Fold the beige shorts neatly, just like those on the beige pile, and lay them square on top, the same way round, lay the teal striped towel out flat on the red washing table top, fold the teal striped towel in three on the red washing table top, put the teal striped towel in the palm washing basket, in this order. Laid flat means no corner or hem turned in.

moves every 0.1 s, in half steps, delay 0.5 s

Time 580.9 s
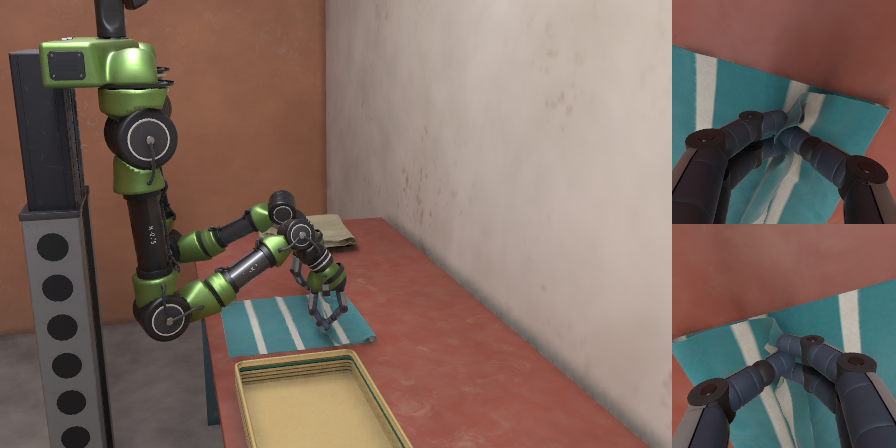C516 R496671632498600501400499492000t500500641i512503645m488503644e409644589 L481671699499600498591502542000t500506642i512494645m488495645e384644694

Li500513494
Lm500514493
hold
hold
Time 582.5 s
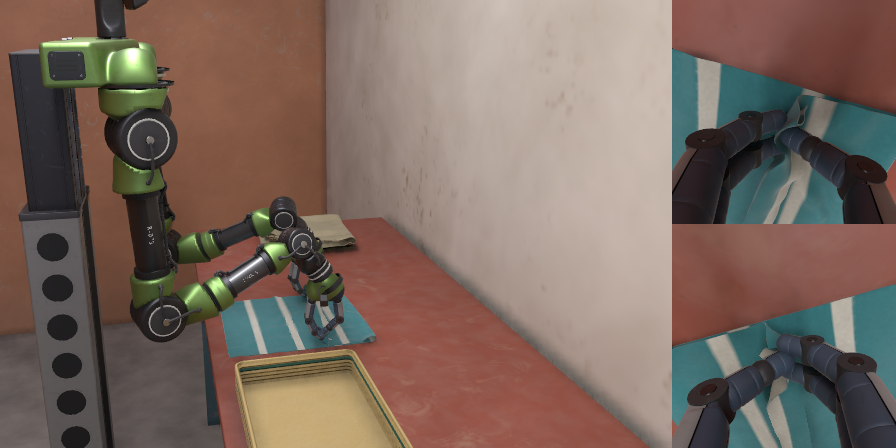C516 R494675632495600501400495492000t500498641i512504645m488504645e408644588 L480675699496600496591506542000t500506643i512493645m488494645e384644694

R496484500t500497500i500503500m500503500 L496484500498500502500t500503500i500497500m500497500
R498476500502500504500t500494500i500507500m500506500 L498478500t500505500i500494500m500494500
R500472500503500506500t500497500i500504500m500503500 L500474500496500502500i500497500m500496500
R500474500503500506500t500494500i500506500m500506500 L500476500494500505500t500505500i500495500m500495500
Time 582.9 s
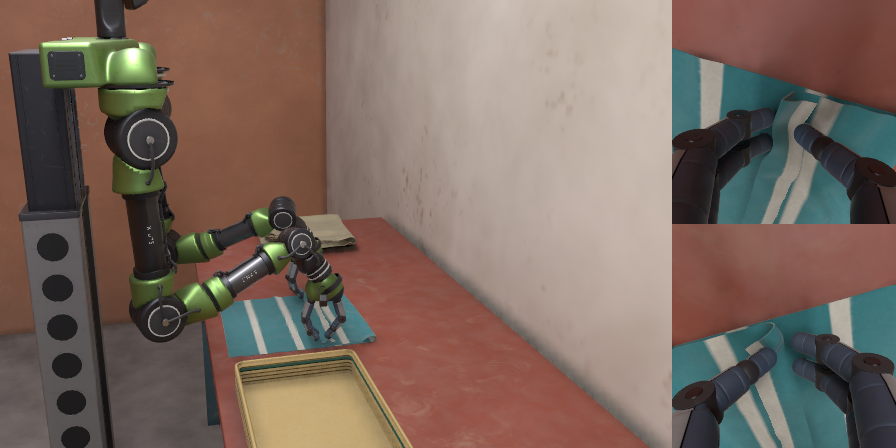C516 R493675632495600501400495492016t500483646i512516647m488516647e408644588 L479675699496600496591506542020t500520646i512482647m488482647e383644694

R500480500501500508500t500497500i500503500m500503500 L500480500493500507500
R500486504503500512500t500495500i500505500m500505500 L502484496493502507500t500504500i500495500m500496500
R505488509504500514500 L505488493491502509500t500503500m500497500
R506490515504498514500t500496500i500504500m500504500 L509490489489500511500t500503500i500496500m500496500
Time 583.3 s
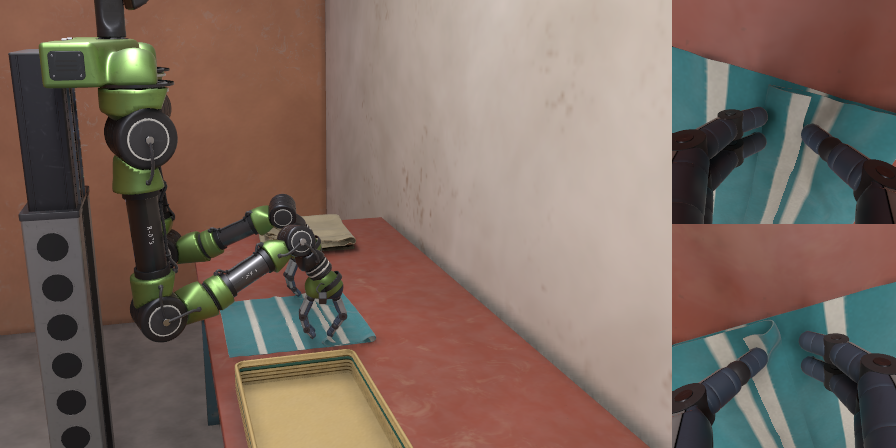C516 R493673632493600501401493492027t500477646i512521647m488521647e408644588 L479673699495600495591507542028t500523646i512478647m488478647e384644694

R509492523504498514500 L512490485489500511500
R509492529504498514500 L518492478489500511500
R512492535504500514500 L519492474489502511500t500501500
R512494539504500514500 L523494469491502509500
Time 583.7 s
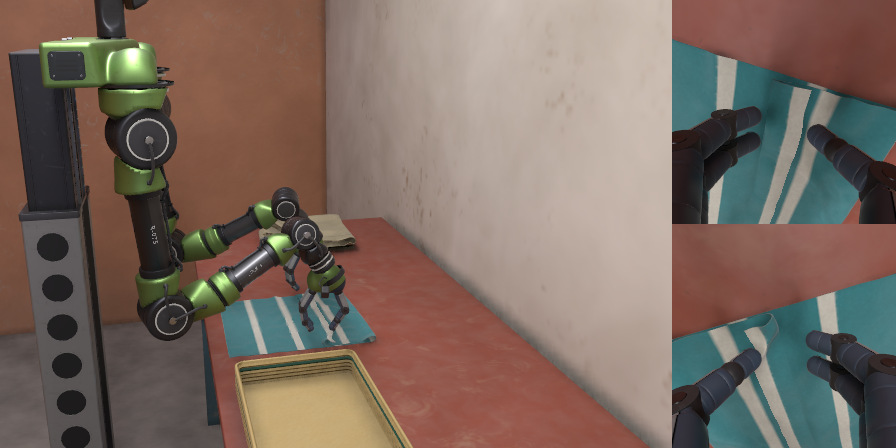C516 R493669632488599503401489491037t500472646i512526647m488526647e412643590 L479669699492599491591511541038t500528646i512473647m488473647e388643694

R515496541504500514500 L525494469491502509500
R513496541503498512500 L525496469491500509500
R512496539503498510500 L523498469491500509500
R510498535503500510500 L519498474493500507500
